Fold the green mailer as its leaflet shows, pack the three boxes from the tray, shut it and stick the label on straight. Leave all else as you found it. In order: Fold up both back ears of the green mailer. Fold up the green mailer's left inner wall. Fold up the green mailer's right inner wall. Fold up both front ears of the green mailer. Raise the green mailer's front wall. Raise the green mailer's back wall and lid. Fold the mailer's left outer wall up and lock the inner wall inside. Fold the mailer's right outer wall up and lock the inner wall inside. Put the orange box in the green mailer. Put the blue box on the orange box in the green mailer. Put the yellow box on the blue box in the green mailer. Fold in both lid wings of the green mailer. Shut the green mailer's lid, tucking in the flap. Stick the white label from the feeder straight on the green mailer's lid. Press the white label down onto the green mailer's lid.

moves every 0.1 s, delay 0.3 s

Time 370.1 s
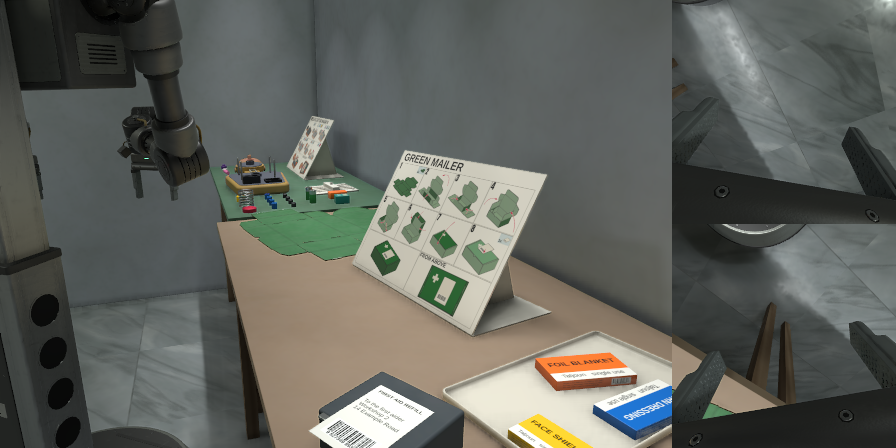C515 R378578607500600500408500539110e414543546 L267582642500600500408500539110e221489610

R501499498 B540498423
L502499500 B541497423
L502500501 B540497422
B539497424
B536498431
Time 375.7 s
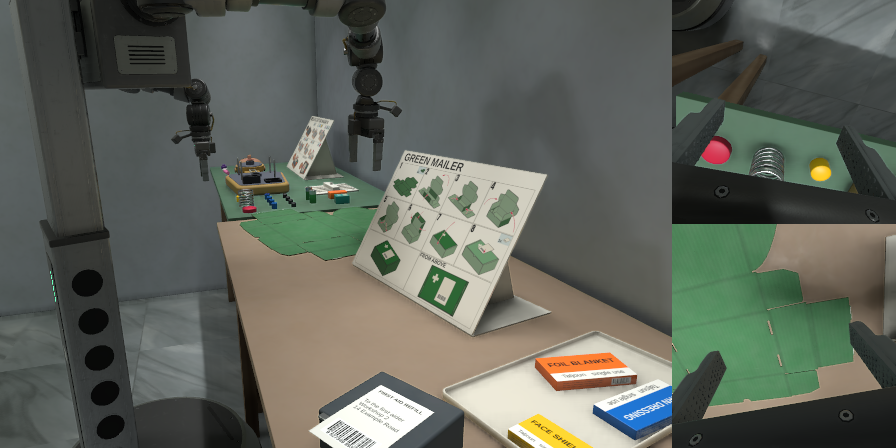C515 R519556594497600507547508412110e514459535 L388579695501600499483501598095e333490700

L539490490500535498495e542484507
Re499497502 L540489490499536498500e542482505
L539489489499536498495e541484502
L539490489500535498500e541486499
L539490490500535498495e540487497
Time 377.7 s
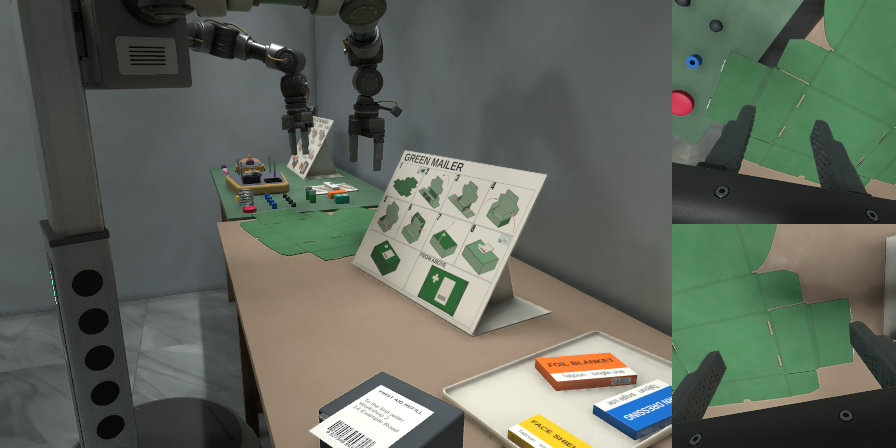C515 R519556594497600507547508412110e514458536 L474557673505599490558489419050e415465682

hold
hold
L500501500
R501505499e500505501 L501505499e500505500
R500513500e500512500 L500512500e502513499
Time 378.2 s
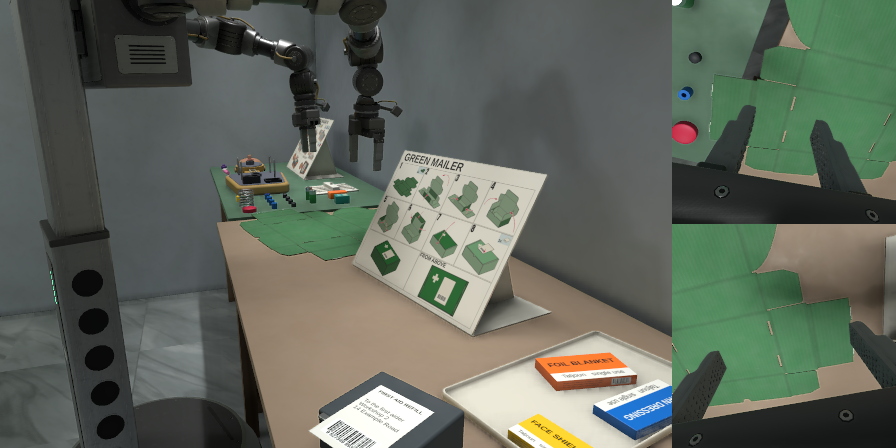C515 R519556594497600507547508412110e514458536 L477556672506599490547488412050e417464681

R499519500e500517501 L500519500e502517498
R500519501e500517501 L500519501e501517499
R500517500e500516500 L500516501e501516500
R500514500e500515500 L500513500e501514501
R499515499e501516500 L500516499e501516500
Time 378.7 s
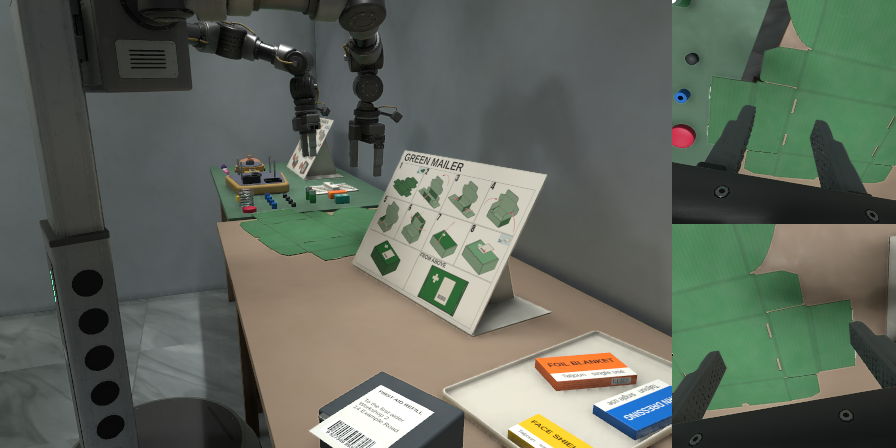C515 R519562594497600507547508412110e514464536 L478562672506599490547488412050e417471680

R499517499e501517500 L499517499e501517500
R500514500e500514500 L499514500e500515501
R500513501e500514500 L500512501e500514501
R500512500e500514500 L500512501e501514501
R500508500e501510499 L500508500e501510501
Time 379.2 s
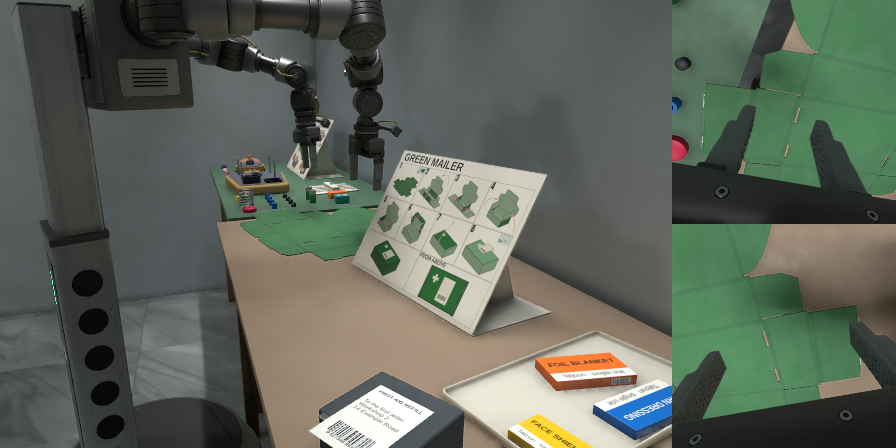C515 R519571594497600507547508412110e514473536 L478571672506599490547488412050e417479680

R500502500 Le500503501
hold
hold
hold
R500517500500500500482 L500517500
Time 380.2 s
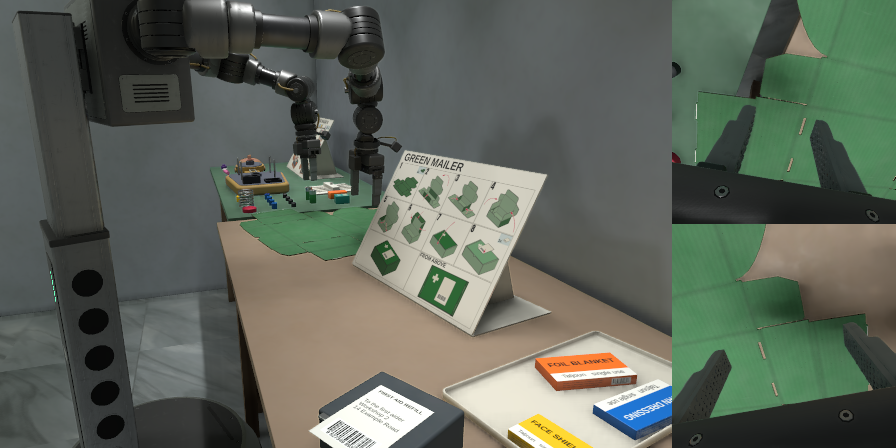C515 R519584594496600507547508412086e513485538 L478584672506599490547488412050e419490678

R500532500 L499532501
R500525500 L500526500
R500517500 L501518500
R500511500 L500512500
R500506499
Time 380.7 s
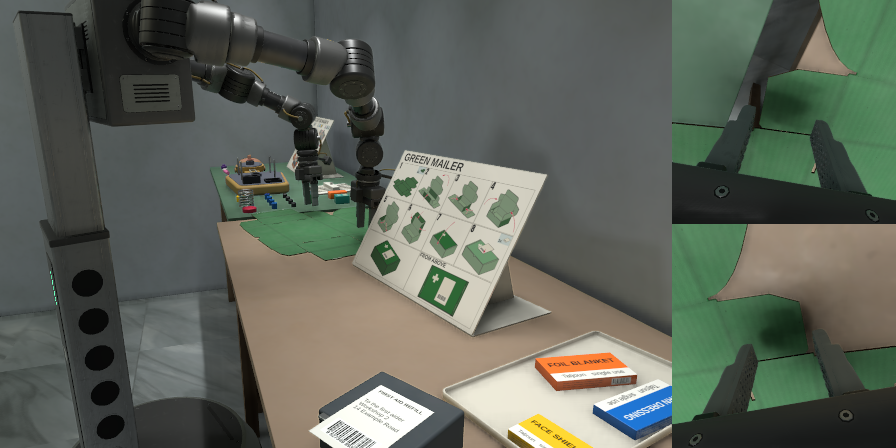C515 R520604595496600506547507412050e508499543 L478603672505599490547489412050e422503669

L500501500
hold
hold
hold
hold
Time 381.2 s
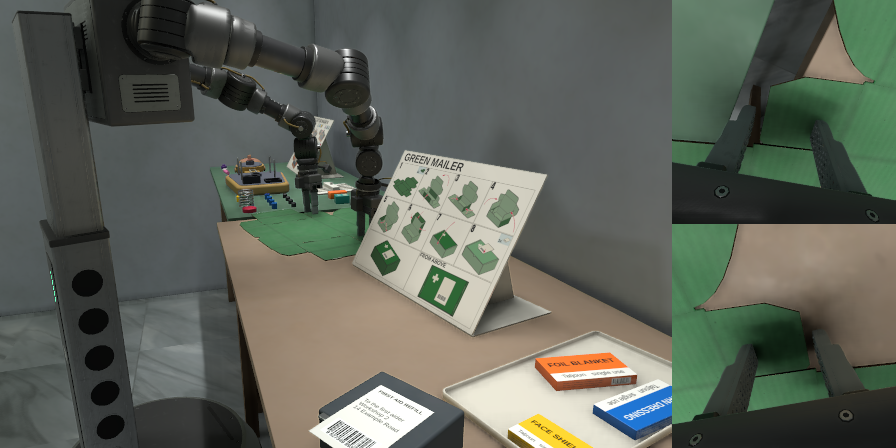C515 R520608595497600506547507412050e507500544 L477608672505599490547489412050e423506667

L501501501
hold
hold
L501500499
hold
hold
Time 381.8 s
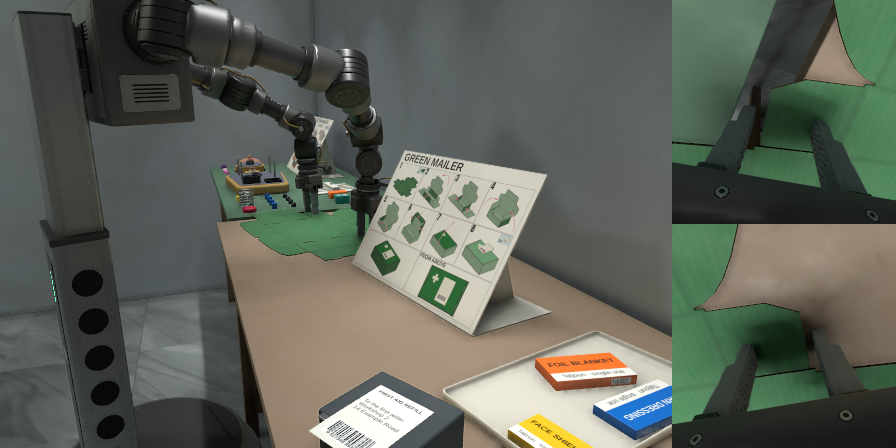C515 R520608595497600506547507412050e507500544 L478608673505599490547489412050e423506666

R498503502 L502500498
R497503505 L503500495
R496502507 L503500494
R495502508 L503500494
R496501507
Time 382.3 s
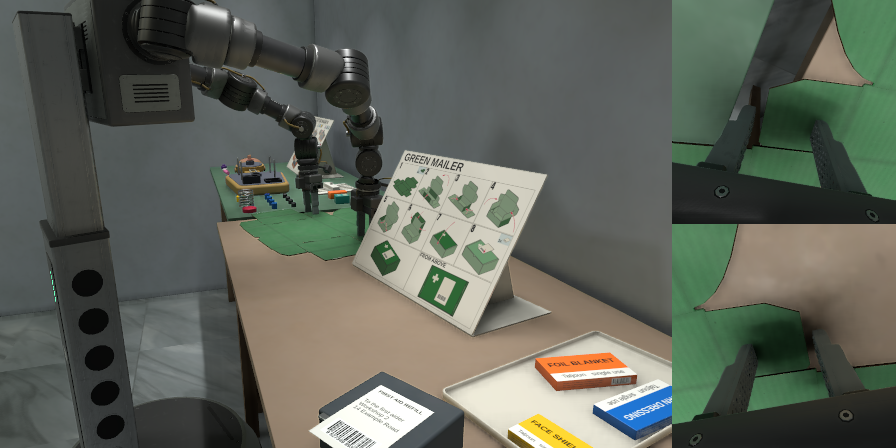C515 R520608595497600506547506412051e507500545 L478608672505599490547489412050e424506666

hold
R497497506 L502495498
R497492505 L502491497
R497488505 L502488496498500499500
R496487506 L502488495
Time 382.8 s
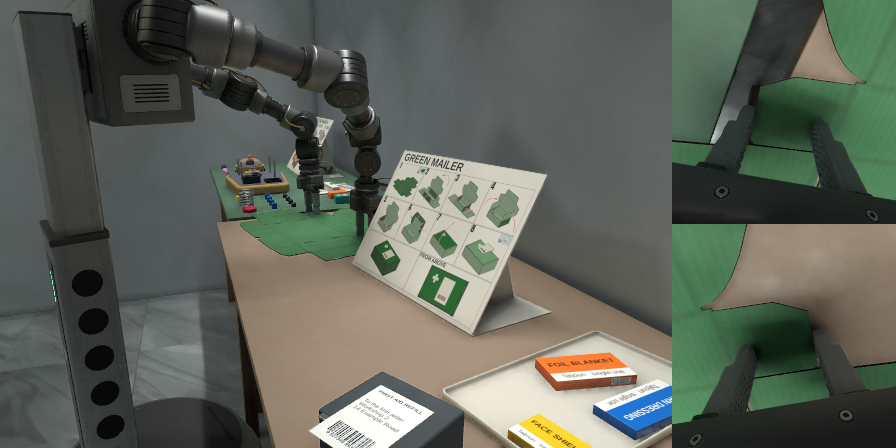C515 R519608596497600505547506412051e506501546 L479608670505599491547489412051e424505666

R495486507503500502500 L503487493
R495485508504500502500 L504487492498501499500
R495483510505499503500 L505485489497501499500
R494483512506499504500 L506485487496500498500
R492482515508500504500 L508484485494500497500
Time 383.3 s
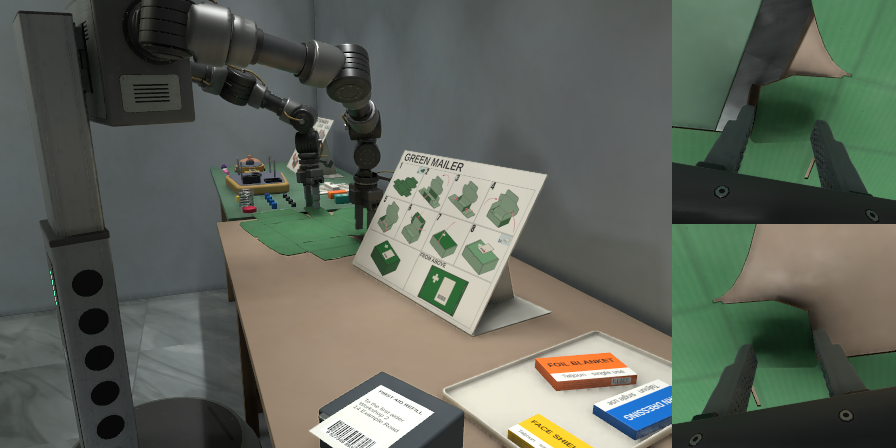C515 R518602597496600507547508412051e508496544 L479601670505599490548489413051e423501670

R492481515509500504500 L508482486492500496500
R490481518510500505500 L509482482490500495500
R488485520510500506500 L510485479489500494500
R487490523511500506500e502501494 L512490476489500494500
R487495525511500506500 L513495476489500495500
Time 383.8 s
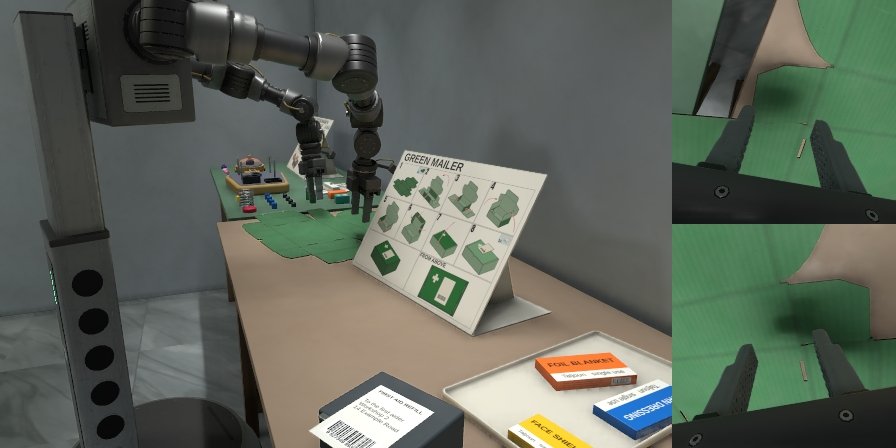C515 R515592604490598519547522414050e511492538 L483592663510598480546478414050e420496674

R487501524508500505500 L513501476492500496500
R488507523505500503500 L513507477495500497500
R489513520501500500500 L511513480499500499500
R491518515498500499500 L508518485502500501500
R494521511497500498500 L506522489504500502500
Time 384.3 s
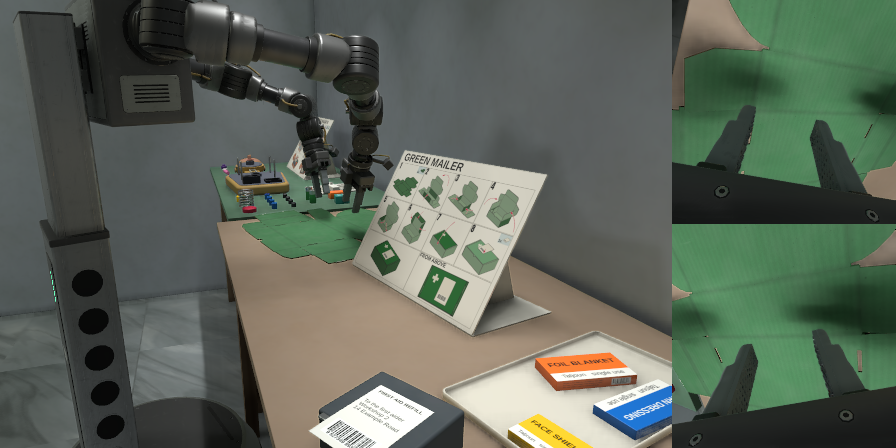C515 R508589617480592535543540419050e510496539 L490589650519591464543459420050e420500673

R496523507496500497500 L504524492505500502500
R498522504496500498500 L502523495504500502500
R498519502498500499500 L501518498
R499511501 L500511499501500500500
R500504500
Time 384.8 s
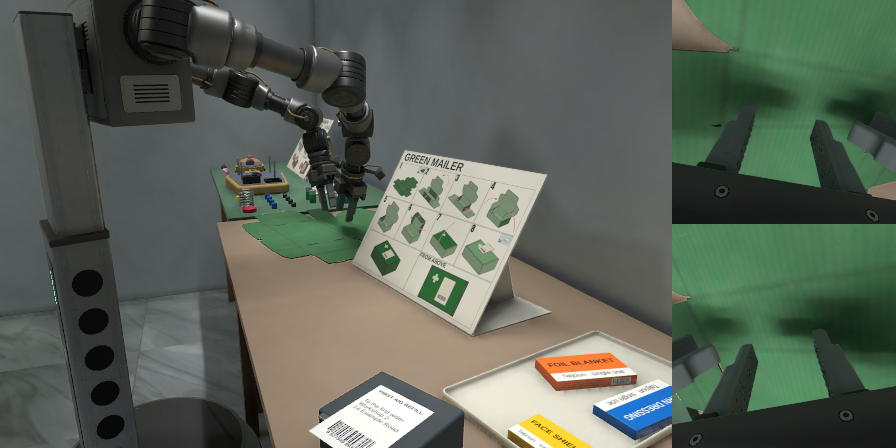C515 R504600623483593531545536418050e503503551 L494600643516593468544464418050e427506660

hold
hold
hold
hold
R505491491 L495491510501500501500
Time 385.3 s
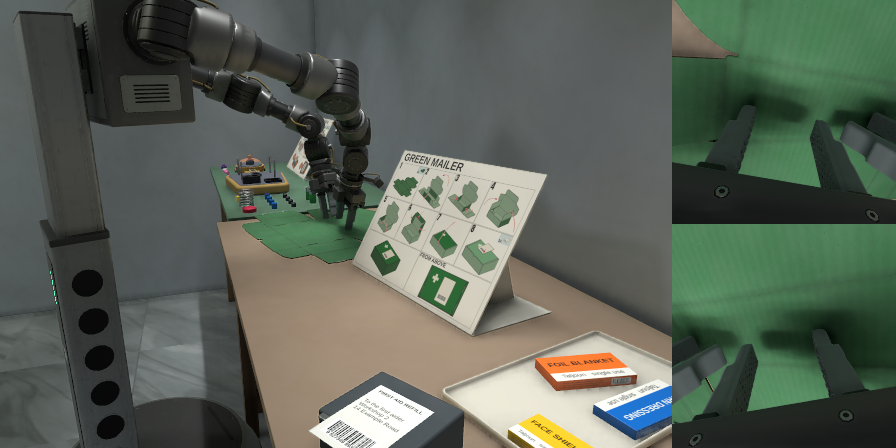C515 R504604624483594530545535417050e501505552 L494604643516594469544465417050e428508658

R510484481499500499500 L489483520502500501500
R515485472497501498500 L484483529505500502500
R516490466496501498500 L480490534508501504500
R518495463495500498500 L481496536508501505500
R520497461494500497500 L481500535507500505500
R520498461494500497500 L483504531506500503500
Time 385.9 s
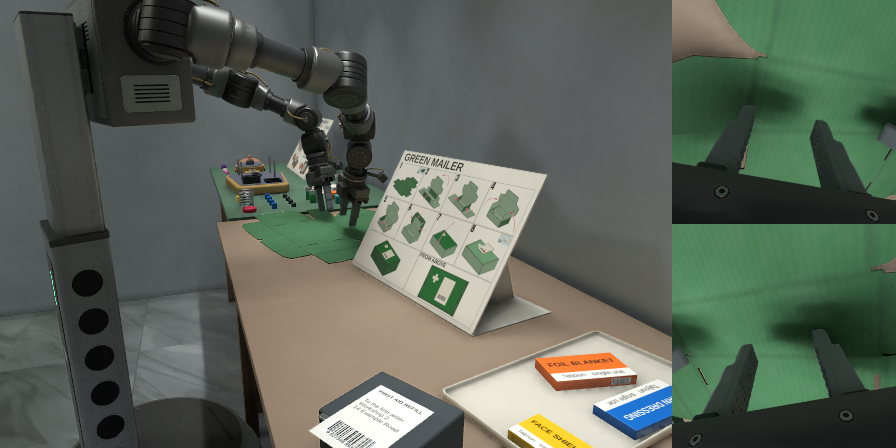C515 R509599615485595528545531416050e508499542 L489598652514596475545471415050e424502667

R519499463494500498500e508489481 L485508527504500502500
R516504467494500498500e505493487 L490512518502500502500
R513509473495500497500e503499492 L495514511501500501500
R510513483497500498500 L498516504
R505515491498500499500 L500515501
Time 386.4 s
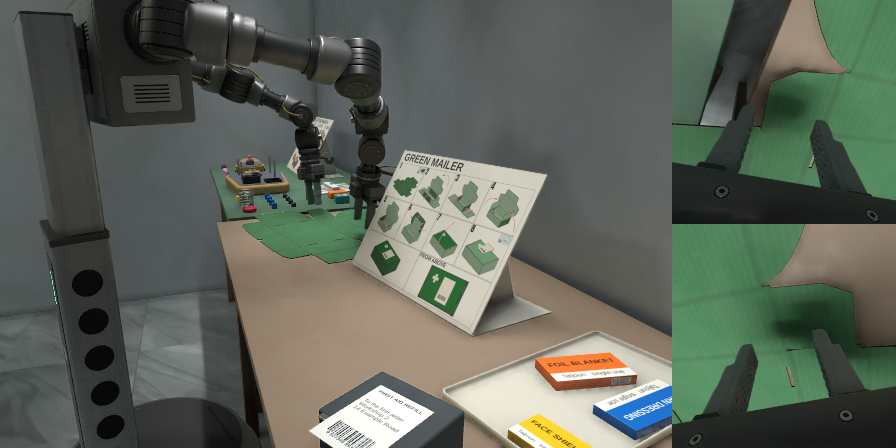C515 R519598595490598518546520413050e513494532 L480600669507599485546483413050e421502671

R501516497 L500510500
R499515500
R499509501 L500500500
hold
hold
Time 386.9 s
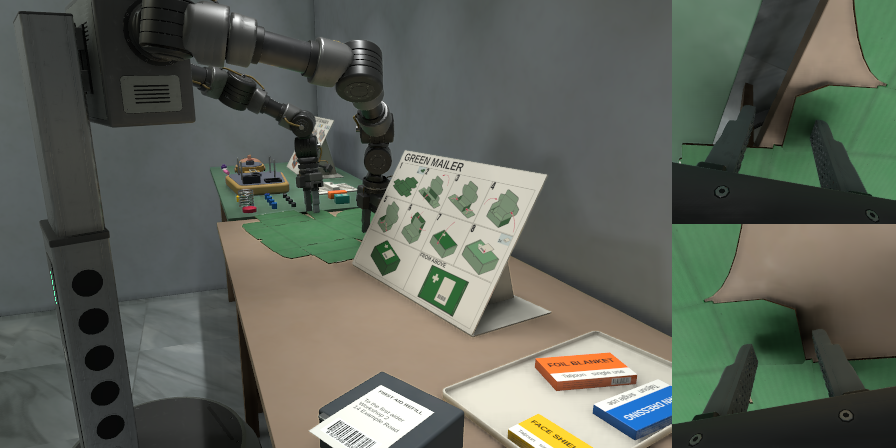C515 R522605588492599513546515413050e512499532 L479607671507599485546484413050e422506667

hold
hold
R498500504 L501500497
R496501508 L502500495
R494501511 L503500494
R494501512 L503500494
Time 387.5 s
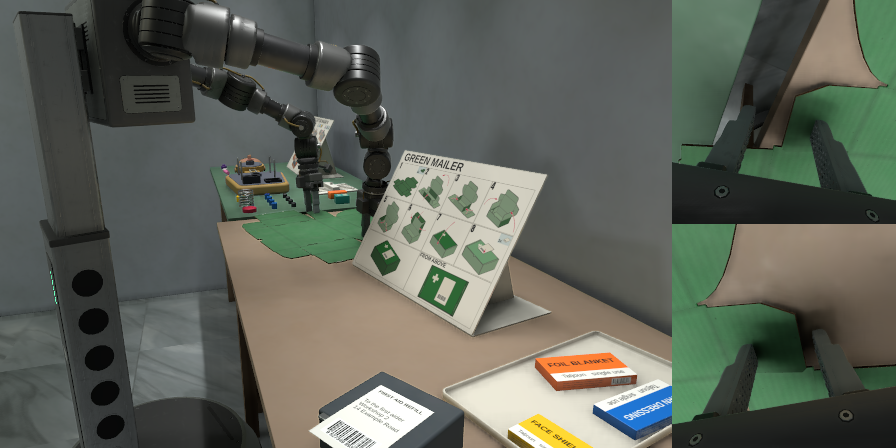C515 R522607589493599513546515413050e512499533 L479607671507599485546484413050e422506667

R494501511 L502496496
R495500511 L501492498
R495496509 L501489499
R497492505501500501500 L501489497
R498489504 L503488494499500499500
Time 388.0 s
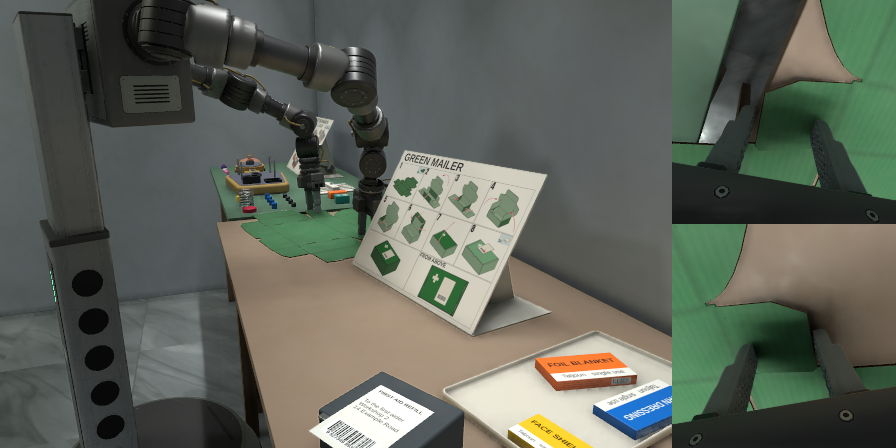C515 R519607594493599513546515413051e510500538 L480605668507599486546484413050e423505667

R498489504 L504487492
R497488505 L505487491
R497487506502500501500 L505487489498500500500
R497485508 L506485486496500499500
R496485509 L508484484494500497500
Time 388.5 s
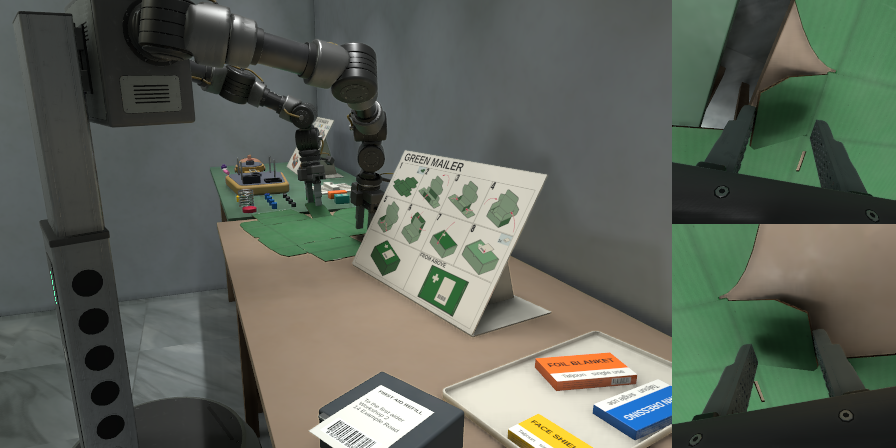C515 R518602596492599513546515413050e511497538 L481599666508599486546484413050e422500671

R493485512503500501500 L509486482492500496500
R491484516505500502500 L511488479490500495500
R490485518507500504500 L512491477489500494500
R490487520510500505500 L512495475489500494500
R489491522511500506500 L512501476492500495500
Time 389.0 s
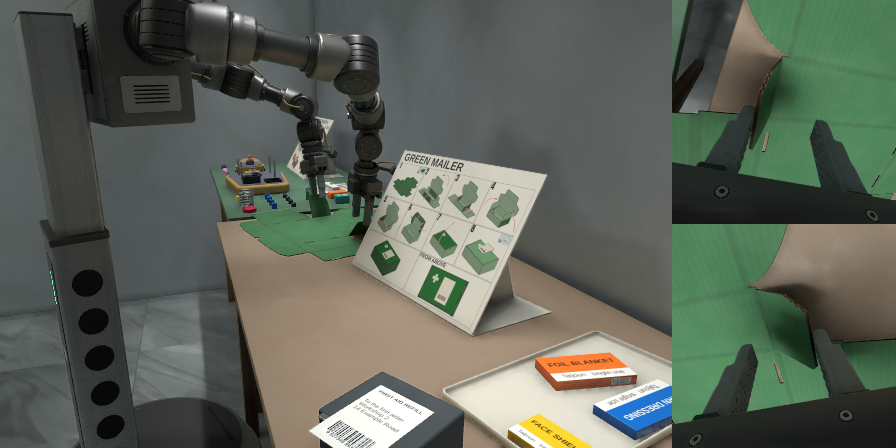C515 R515594602490598518546521414050e512493537 L486591657513596474545471415050e421498673

R487495523511500506500 L511506478495500497500
R487501524508500505500 L510512481499500500500
R489507522505500503500 L509516485503500502500
R490513519501500500500 L506520488504500502500
R492516515498500498500 L504522492504500502500
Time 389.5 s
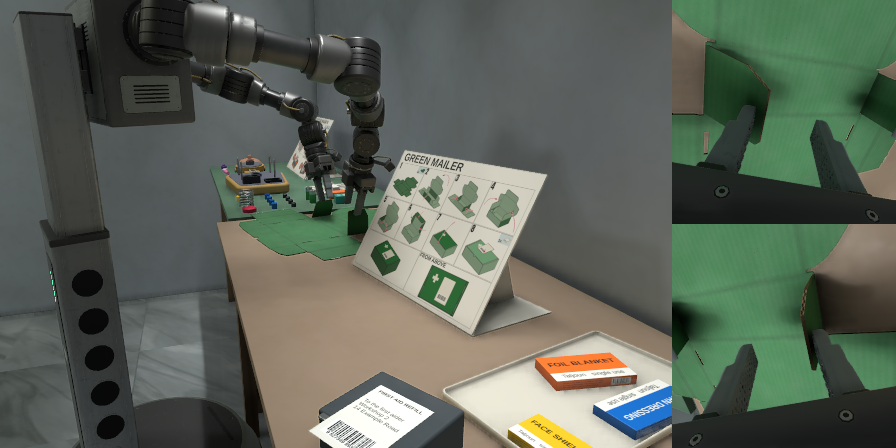C515 R509590613481592535543540419050e512496535 L492592645519591463543459420050e422502669

R493520512496500498500 L502521496503500501500
R495521509496500498500 L501517498502500501500
R497521505497500498500 L500511499
R499519502498500498500 L501505499501500500500
R501512501 L500505499
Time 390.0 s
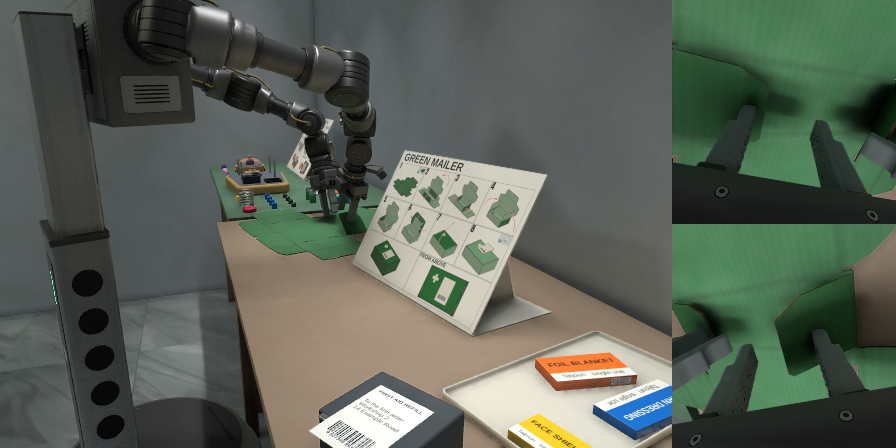C515 R505599621482593532544536418050e505502547 L494603641516594469544465417050e428508657

R501505500
hold
R501502500
R501500500 L499503502
R503487498 L495493509
R506473493499500500500e513476491 L491482518
R510468484496500499500 L488474525501500500500
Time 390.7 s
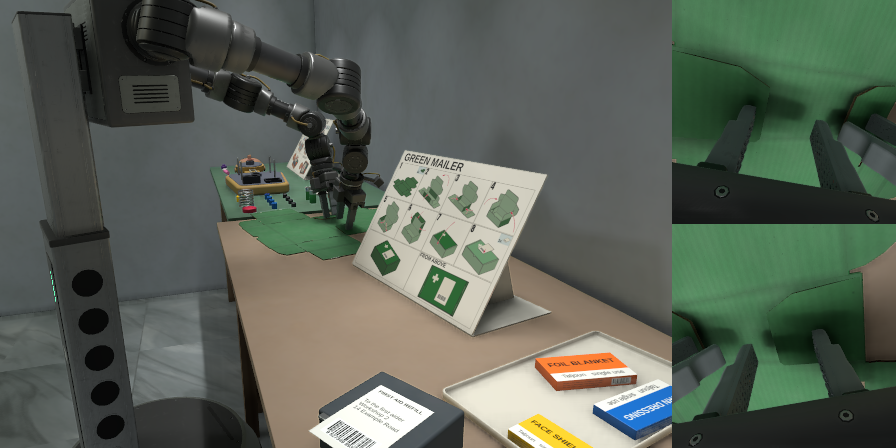C515 R504603622484594530544534417050e503505550 L494603641516594470544466417050e429508656

R511471476494500497500 L485474527503500502500
R511470474491500495500 L484473528506500504500
R504469478488500494500 L483473527508500505500
R484480486488500494500 L478477524510500505500
R462495495489500495500 L470483520509500505500
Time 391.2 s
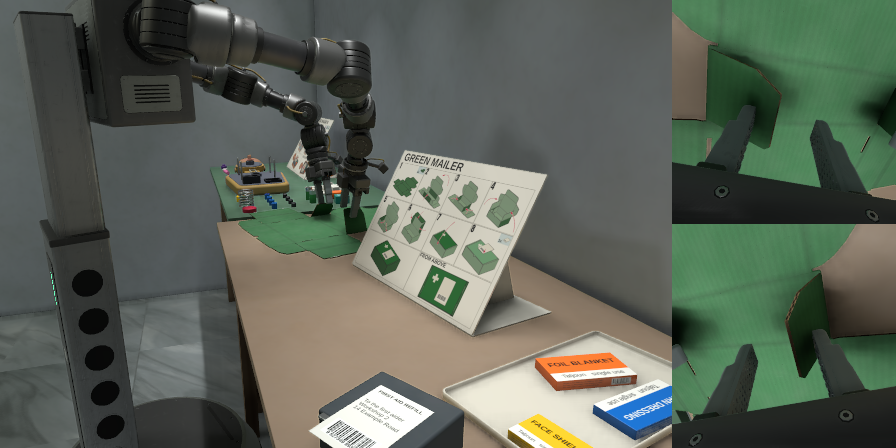C515 R509590614487596524545527415050e510491544 L489593652514595473545470416050e423498670

R451507503491500496500 L460492519507500504500
R452514509493499496500 L454502519506500503515e471493529
R454520513494499497500 L452510519505500503500
R460523513496500498500 L456514518503500503530
R470530510497500499500 L457517519503500503500
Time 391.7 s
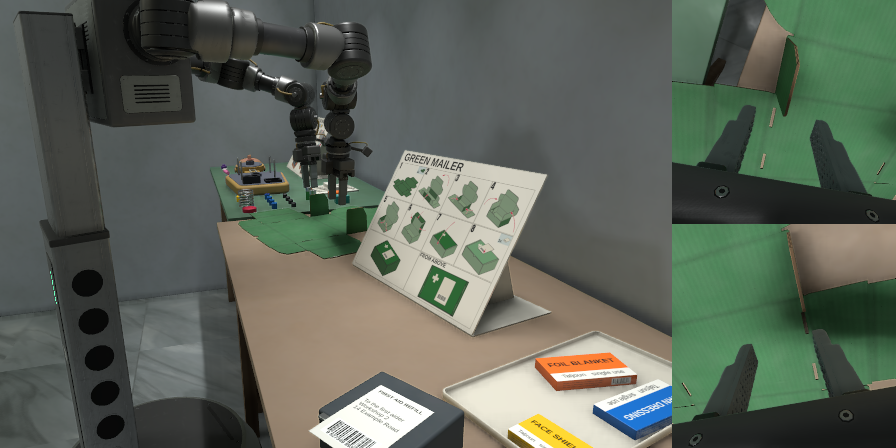C515 R494586610497600506547507412050e504488555 L473584664506599489547487413050e412490684

R483535506 L459519518503500502514
R492533503 L469525513
R498528500 L480531508501500501500
R501521499 L491532503
R501514500 L498528501
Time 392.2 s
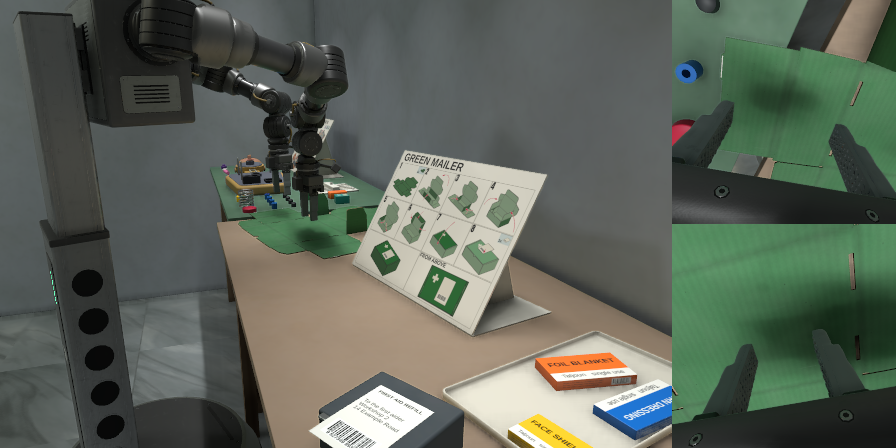C515 R478601615500600499547500412050e493500566 L450593674502600495547495412085e397495694

R500508500 L500522500
L501514500
L503507498
L505504496
L506504494
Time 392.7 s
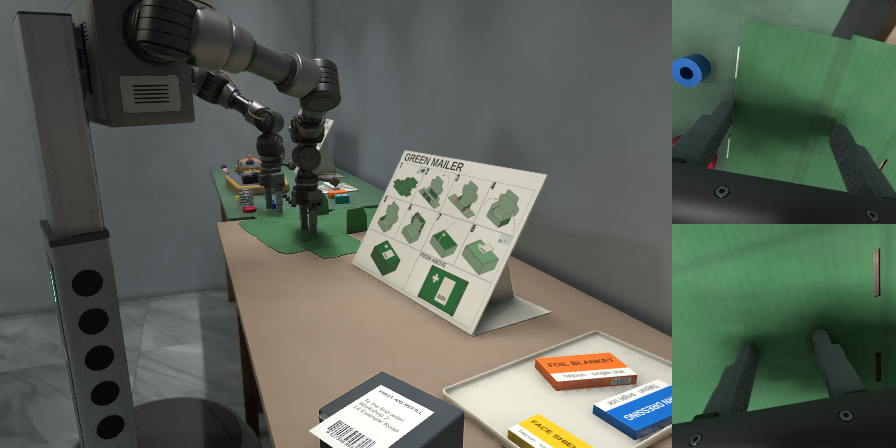C515 R478607615500600500547500412050e491504567 L446607675502600496547496412085e397503691

L505504493
L504503493
hold
L504499495497501499500
L504494496
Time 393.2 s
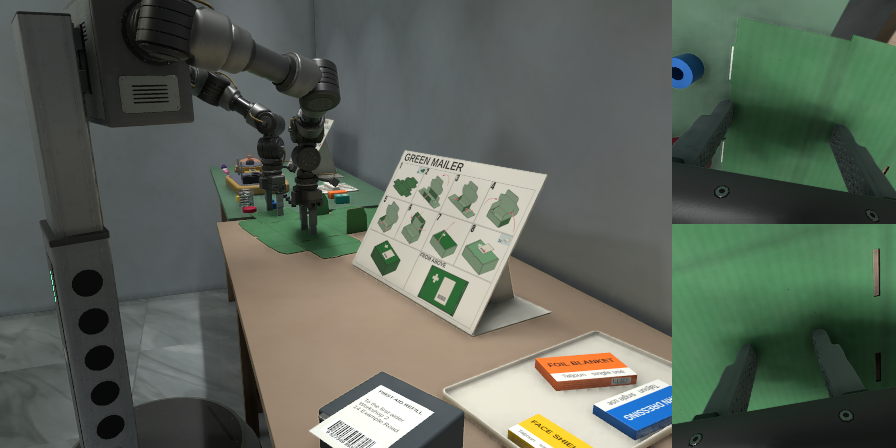C515 R478607615500600500547500412050e491504567 L446607674501600498548498412086e398503690

L503490498
L501489499498500499500
L501488498497500499500
L503487498496500498500
L504486496495500498500
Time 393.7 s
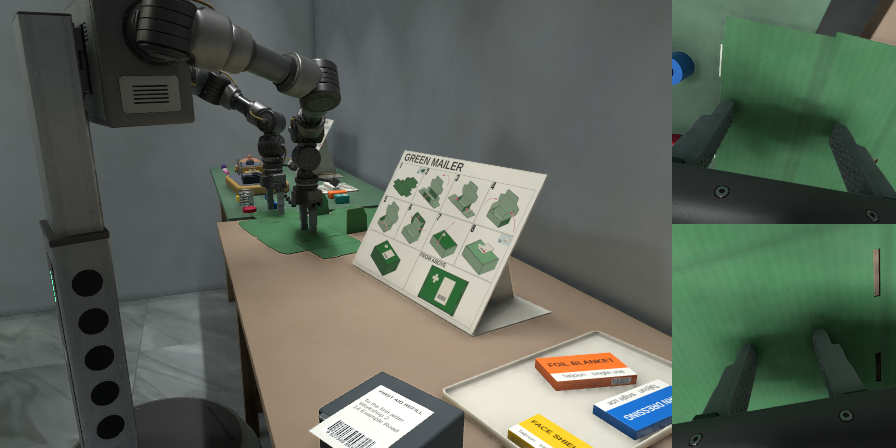C515 R478607615500600500547500412050e491504567 L448604672502600496547496412085e398501691

L504485494494500497500
L506483491493500497500
L507483489493500497500
L509484487492500496500
L511484483490500495500
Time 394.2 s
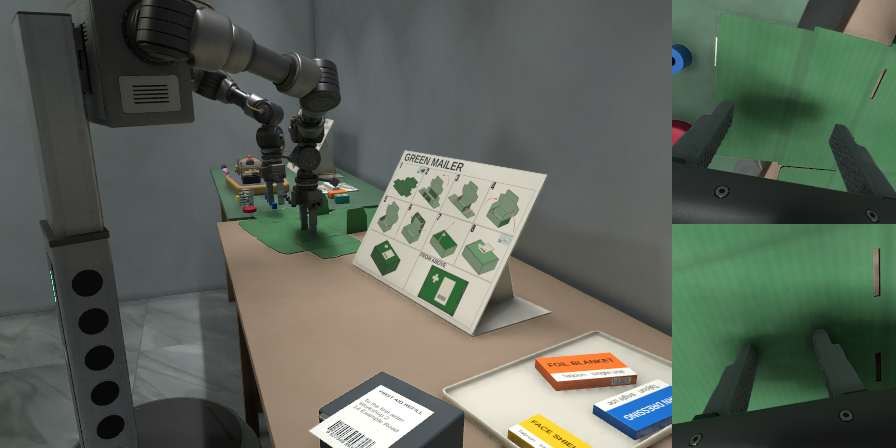C515 R478607615500600500547500412050e491504567 L449596670506599488546486412085e393497695

L512487480489500495500e495497503
L512490478489500495500
L513496478490500495500
L513503478492500496500
L512510480
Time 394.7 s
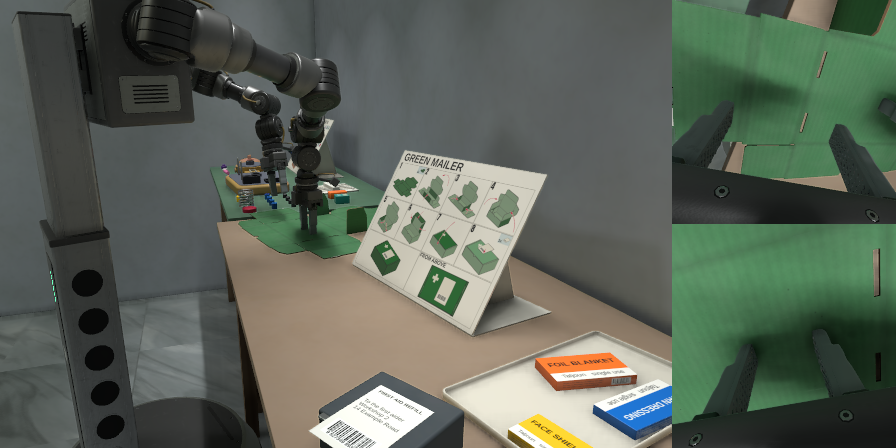C515 R478607615500600500547500412050e491504567 L454588660515595471544468416085e390496697

L511515483500500500500
L508520487503500501500
L506522491505500502500
L504523495504500502500
L502522497503500502500
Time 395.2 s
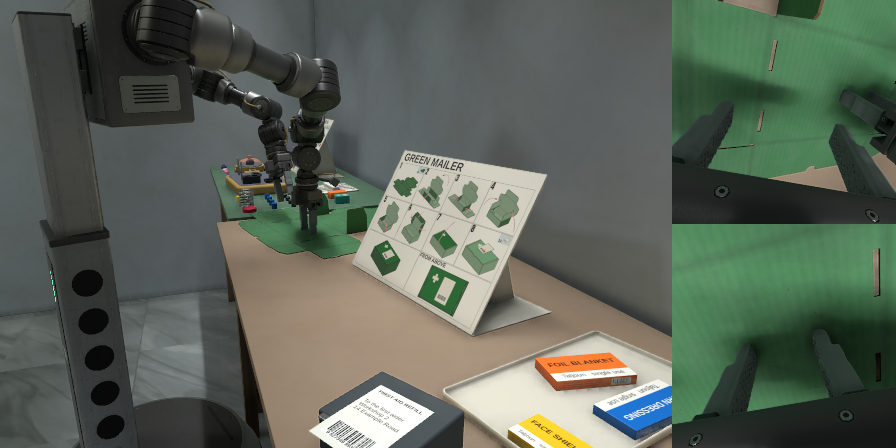C515 R478607615500600500547500412050e491504567 L460592649518591464543459419085e395502692

L501514499
hold
L501501501
hold
hold
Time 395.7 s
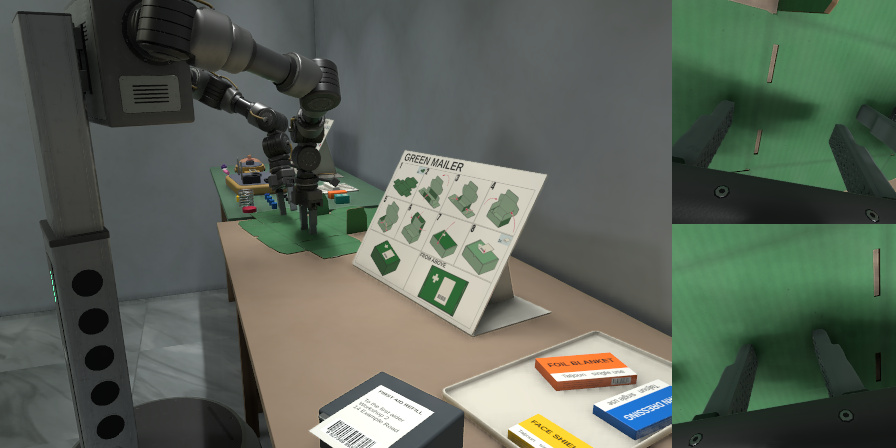C515 R478607615500600500547500412050e491504567 L461601647516594469544465417085e400507688

hold
L501501501
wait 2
L490495517505499503500
L479489534510499506500
L475491543512499506500
L475498544512500506500
L475502546511500507500
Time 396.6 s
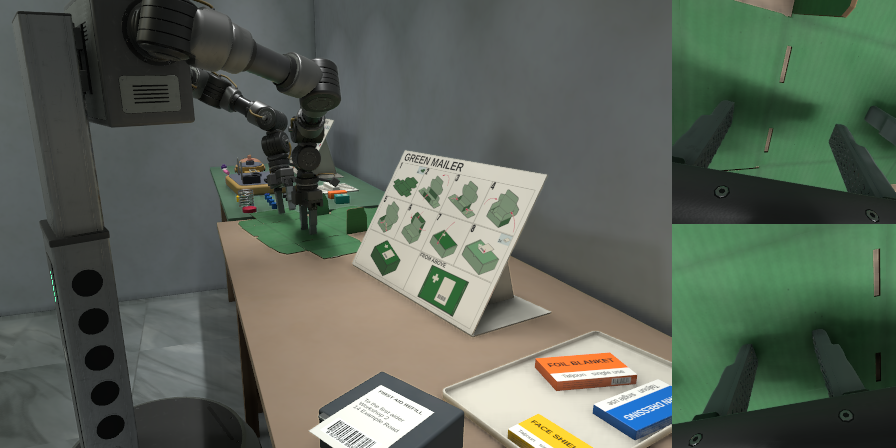C515 R478607615500600500547500412050e491504567 L456599654512596476546473415085e398503691

L478507543510500506500
L485517530507500504500e498500501
L493525515504500502500
L499522505
L501516501
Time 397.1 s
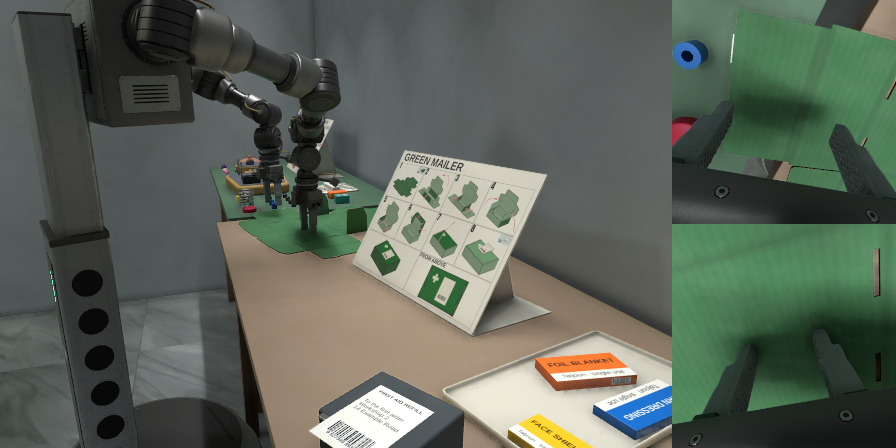C515 R478607615500600500547500412050e491504567 L444601675503600494548494412085e394499694

L502508498
L503503496
L504502494
L505502493499500500500
hold
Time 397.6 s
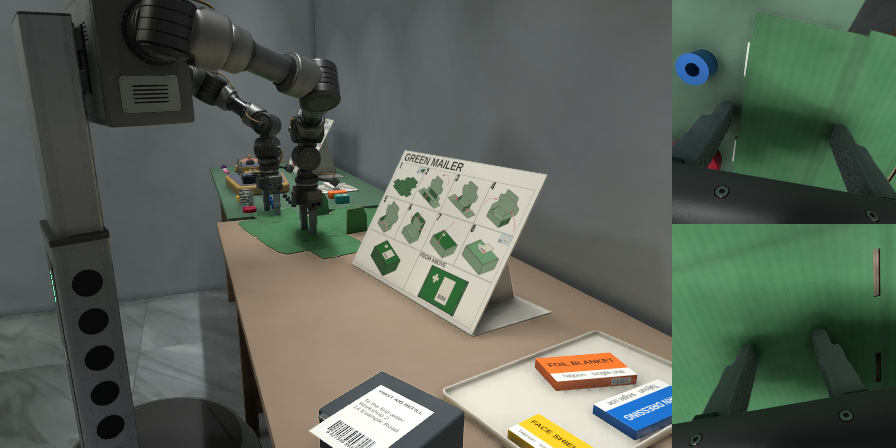C515 R478607615500600500547500412050e491504567 L444608676502600497548496412086e395503692

L503501497
L503497497
L503492497
L503489497498500499500
L504489496
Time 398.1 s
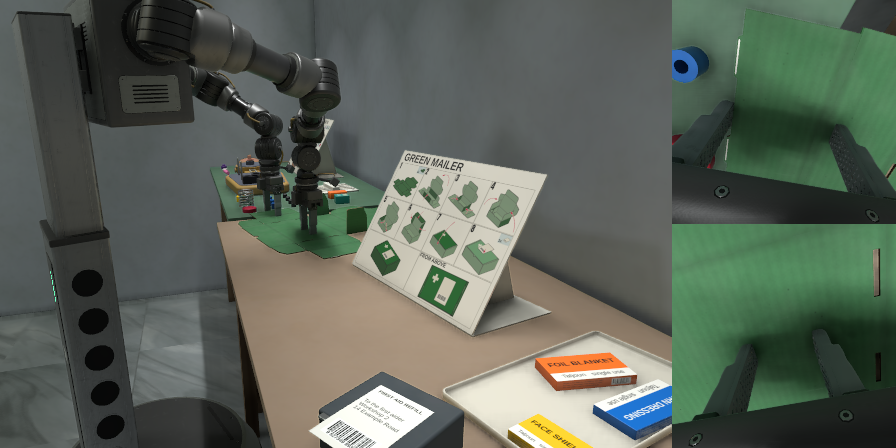C515 R478607615500600500547500412050e491504567 L444607675501600497548497412086e396503692

L504488495497500499500
L505487494495500498500
L506485492494500497500
L507484490493500496500
L508483488492501496500
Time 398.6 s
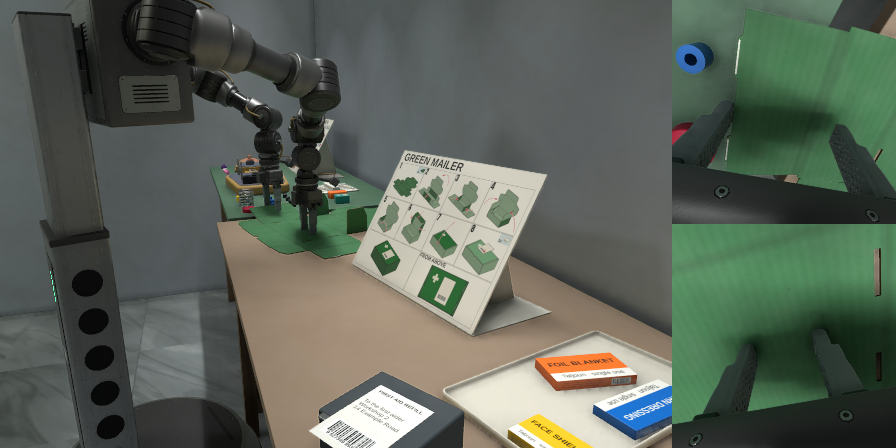C515 R478607615500600500547500412050e491504567 L445601674503600494548493413086e394499694

L510482485491501495500
L512482482490500495500
L514484479489500494500
L515488476488501493500
L516492474487501493500
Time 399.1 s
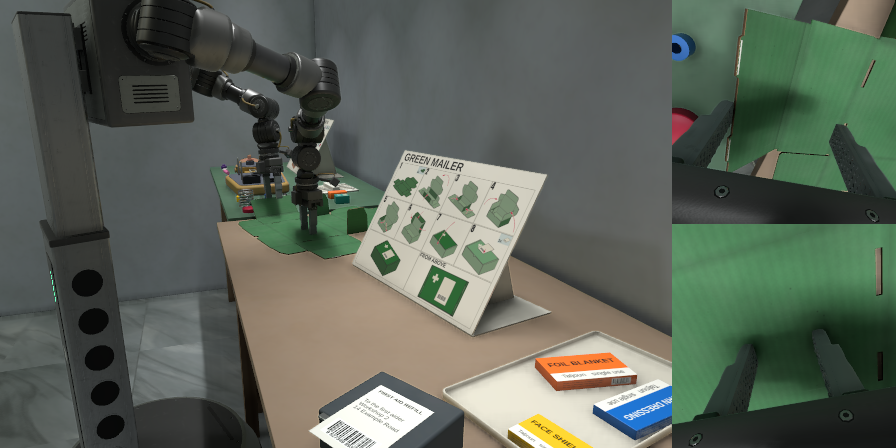C515 R478607615500600500547500412050e491504567 L448591669509598482547480414086e390495697

L516499472488500494500
L516507474490500495500
L513516477
L510523483498500499500
L509521486501500500500
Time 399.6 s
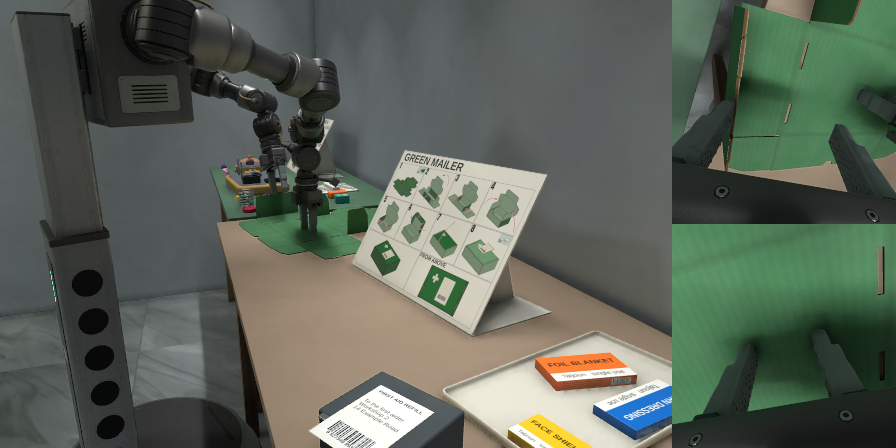C515 R478607615500600500547500412050e491504567 L455586656519592466544461419085e389497697

L507522490503500502500
L505523493503500502500
L503522496503500502500
L502514499
hold
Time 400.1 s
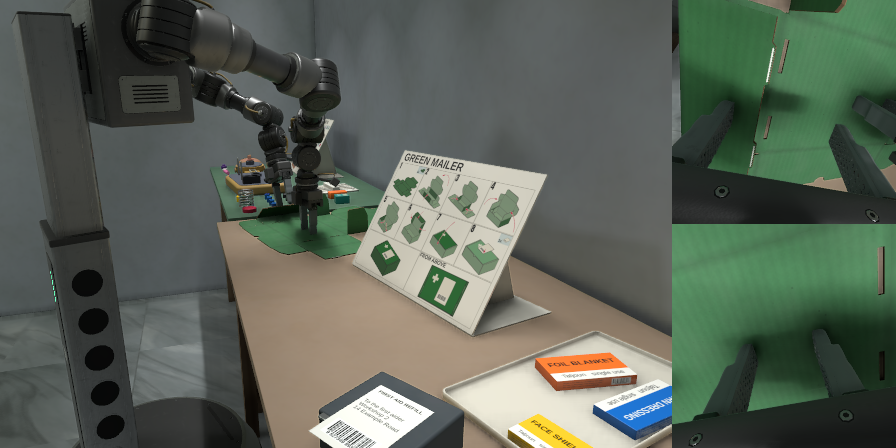C515 R478607615500600500547500412050e491504567 L459598649517593468545464418085e396505691

L500502501
hold
L500500503
L499488508e498488506
L497476516501500501500
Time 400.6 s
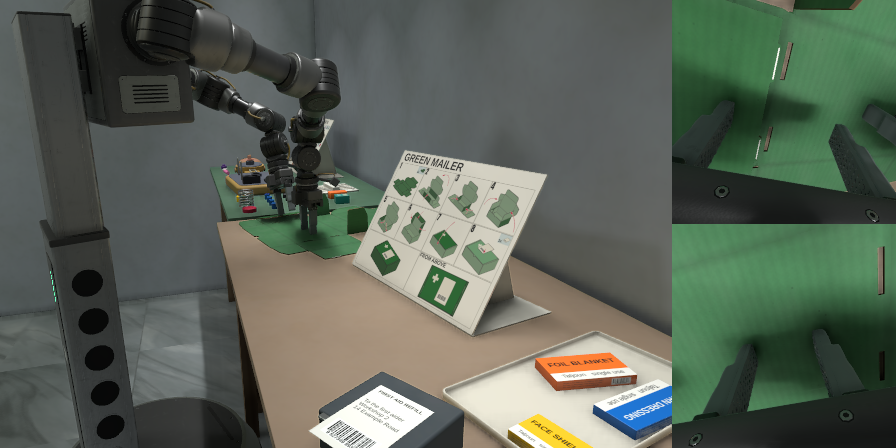C515 R478607615500600500547500412050e491504567 L459601648516594470545466418085e398507689

L492473525504500502500
R500504498 L488475529506500503495
R504490492501500501500e513487491 L489474524509500505500
R510474484502499501503e525476481 L495472512512500507466
R515467478502499501500 L507484487512500507500
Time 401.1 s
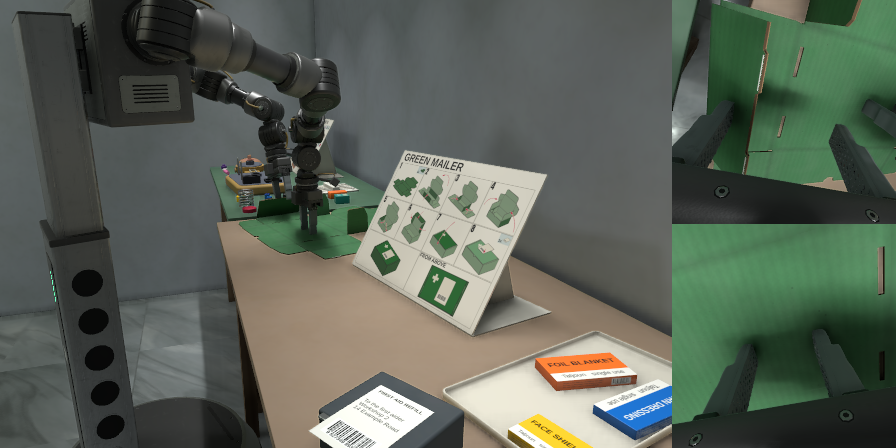C515 R478607615500600500547500412050e491504567 L455590658514596475546472416084e394497694

R516473472502500502511 L518498466511500507500
R519487466 L523510456508501505500
R522498462500500501508 L524516456506501503500
R522504460500499500500 L523519458504500502500
R521505460500499500508 L522519460503500502500
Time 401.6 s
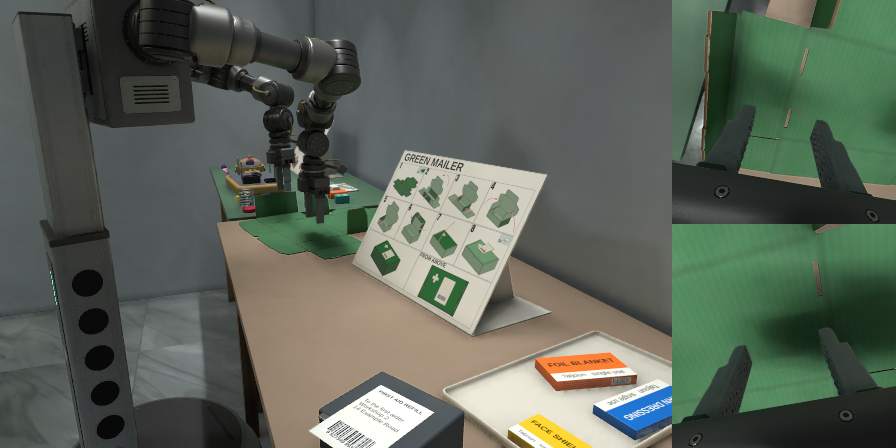C515 R486595603498600503547504412061e505493552 L460585649503600494548493412050e412492684

R522505458 L517526467503500501500
R522506458500500500508 L512530477
R522506459e511498461 L506522488501500500500
R520505462e509495463
R512502477
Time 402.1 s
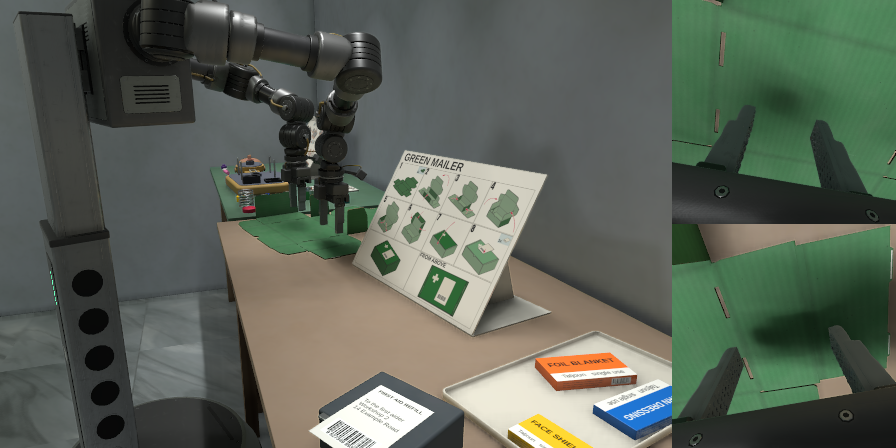C515 R498598580498600504548504413085e514493531 L470598631500600500548500412050e427501663

R504501492
hold
R500500501
hold
hold
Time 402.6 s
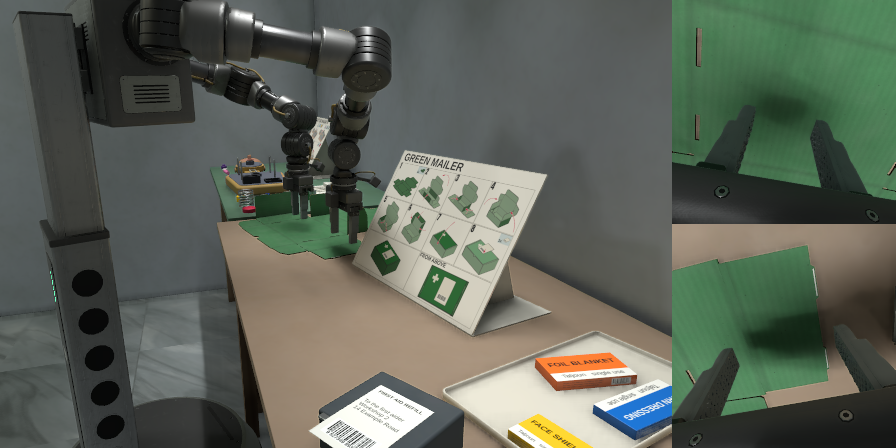C515 R503599570498600504548504413085e516492521 L471600630500600500548500412050e428503662

L499500499
L499499499
hold
L500500500
hold
